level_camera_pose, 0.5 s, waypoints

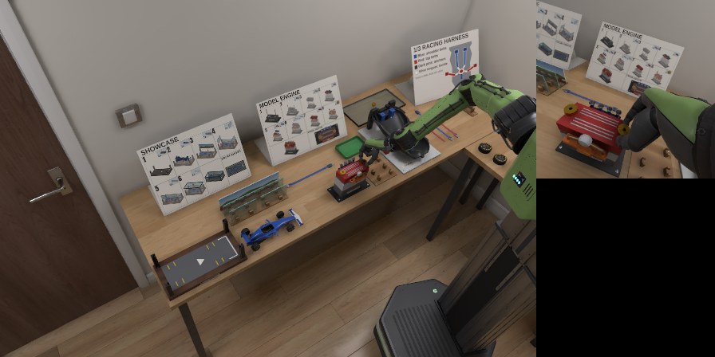R 397 1302 1174, -27 95 -16, -50 0 86, 10, tips 15 29 125, 16 65 125, 6 44 74, -10 40 66. Base. Camera 1447, 0 77 64, 100 0 0
R599825544473595484450500586010t500500500i500500500m500500500r500500500 B500500500

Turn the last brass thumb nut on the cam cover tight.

R599825543465593510527500596000t502512497i501490497m500500496r500500496
